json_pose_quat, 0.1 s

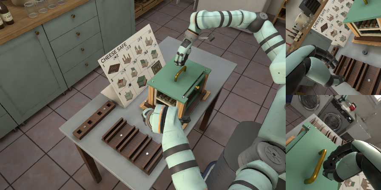R 552 -60 266, 1 -1 -100, 19 98 -1, 21, tips 13 23 104, 20 56 105, 6 56 105. L 457 325 278, -1 0 -100, -91 42 0, 26, tips 13 -20 105, 20 -59 106, 5 -58 106. Base. Camera 231 660 917, 40 -52 -76, -79 -61 0
{"right": {"position": [0.552, -0.060, 0.266], "rotation": [0.003, 0.094, 0.996, -0.005], "gripper": 0.021, "thumb": [0.013, 0.023, 0.104], "index": [0.020, 0.056, 0.105], "middle": [0.006, 0.056, 0.105]}, "left": {"position": [0.457, 0.325, 0.278], "rotation": [0.002, 0.538, -0.843, -0.001], "gripper": 0.026, "thumb": [0.013, -0.020, 0.105], "index": [0.020, -0.059, 0.106], "middle": [0.005, -0.058, 0.106]}, "base": [0.000, 0.000, 0.000]}

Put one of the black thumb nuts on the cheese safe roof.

{"right": {"position": [0.517, -0.010, 0.262], "rotation": [0.000, 0.025, 1.000, -0.002], "gripper": 0.006, "thumb": [0.014, 0.034, 0.101], "index": [0.019, 0.049, 0.103], "middle": [0.005, 0.050, 0.103]}, "left": {"rotation": [0.002, 0.538, -0.843, -0.002]}}
